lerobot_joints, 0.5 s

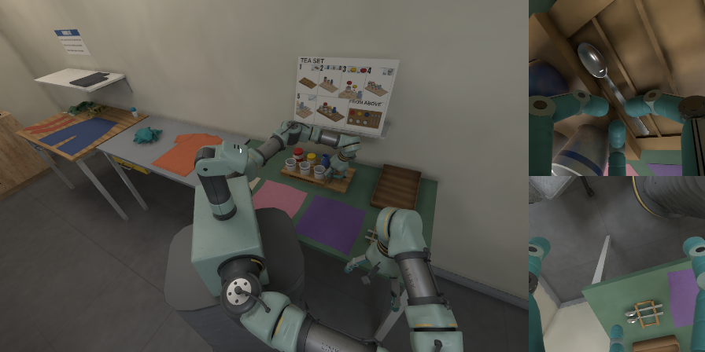R joints 97 43 -75 119 -124 132 120, 410 -191 197, 0 0 -100, 0 100 0, 142, tips 0 -82 147, 71 41 147, -71 41 147. L joints 94 43 -111 70 -126 112 -52, 533 423 25, -22 26 -94, 71 -61 -34, 20, tips 0 18 132, 15 -9 133, -16 -9 132. Torso joints 271. Base. Camera 120 -455 892, 5 75 -66, 98 -18 -13
{"right_j1.pos": 96.9, "right_j2.pos": 43.5, "right_j3.pos": -74.8, "right_j4.pos": 119.2, "right_j5.pos": -124.1, "right_j6.pos": 132.1, "right_j7.pos": 119.8, "right_grip.pos": 100, "right_thumb_x.pos": 0.0, "right_thumb_y.pos": -81.8, "right_thumb_z.pos": 146.7, "right_index_x.pos": 70.7, "right_index_y.pos": 40.8, "right_index_z.pos": 146.7, "right_middle_x.pos": -70.7, "right_middle_y.pos": 40.8, "right_middle_z.pos": 146.7, "left_j1.pos": 93.9, "left_j2.pos": 43.2, "left_j3.pos": -111.4, "left_j4.pos": 69.9, "left_j5.pos": -125.5, "left_j6.pos": 112.0, "left_j7.pos": -52.0, "left_grip.pos": 14, "left_thumb_x.pos": 0.0, "left_thumb_y.pos": 17.7, "left_thumb_z.pos": 132.1, "left_index_x.pos": 15.4, "left_index_y.pos": -9.0, "left_index_z.pos": 132.9, "left_middle_x.pos": -15.6, "left_middle_y.pos": -8.7, "left_middle_z.pos": 132.2, "t1.pos": 270.7, "forward.pos": 0.0, "left.pos": 0.0, "turn_left.pos": 0.0}

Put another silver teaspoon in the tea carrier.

{"right_j1.pos": 96.9, "right_j2.pos": 43.5, "right_j3.pos": -74.9, "right_j4.pos": 119.2, "right_j5.pos": -124.1, "right_j6.pos": 132.1, "right_j7.pos": 119.8, "right_grip.pos": 100, "right_thumb_x.pos": 0.0, "right_thumb_y.pos": -81.8, "right_thumb_z.pos": 146.7, "right_index_x.pos": 70.7, "right_index_y.pos": 40.8, "right_index_z.pos": 146.8, "right_middle_x.pos": -70.7, "right_middle_y.pos": 40.8, "right_middle_z.pos": 146.8, "left_j1.pos": 95.8, "left_j2.pos": 40.7, "left_j3.pos": -111.9, "left_j4.pos": 67.7, "left_j5.pos": -124.9, "left_j6.pos": 114.2, "left_j7.pos": -53.4, "left_grip.pos": 14, "left_thumb_x.pos": 0.0, "left_thumb_y.pos": 17.6, "left_thumb_z.pos": 132.1, "left_index_x.pos": 14.7, "left_index_y.pos": -8.5, "left_index_z.pos": 132.3, "left_middle_x.pos": -15.9, "left_middle_y.pos": -9.4, "left_middle_z.pos": 132.9, "t1.pos": 270.7, "forward.pos": 0.0, "left.pos": 0.0, "turn_left.pos": 0.0}
